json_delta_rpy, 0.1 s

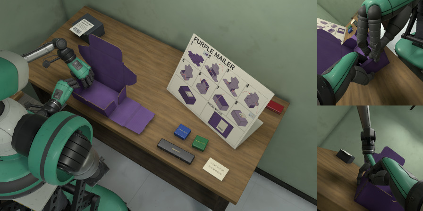R 420 117 886, 76 0 -64, 64 1 76, 0, tips 14 56 119, 23 47 124, 3 50 125, -13 50 122, -27 52 110. L 474 106 827, 1 1 -100, 23 97 1, 10, tips 15 -37 122, 21 -62 124, 4 -62 124, -12 -62 122, -28 -63 109. Base. Camera -241 -602 2103, 50 22 -84, 41 -91 0

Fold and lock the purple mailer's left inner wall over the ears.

{"right": {"thumb": {"thumb_x": -1.2, "thumb_y": -7.0, "thumb_z": 5.8}, "index": {"index_x": 0.7, "index_y": 7.1, "index_z": 3.3}, "middle": {"middle_x": -0.1, "middle_y": 2.4, "middle_z": 1.8}, "ring": {"ring_x": -0.1, "ring_y": 4.2, "ring_z": 0.1}, "little": {"little_x": -0.2, "little_y": 4.1, "little_z": -0.8}}, "left": {"position": {"x": 0.7, "y": 0.5, "z": -0.6}, "grip": 0.00, "index": {"index_x": -0.2, "index_y": 2.3, "index_z": -1.8}, "middle": {"middle_x": 0.0, "middle_y": 1.7, "middle_z": -0.6}}}
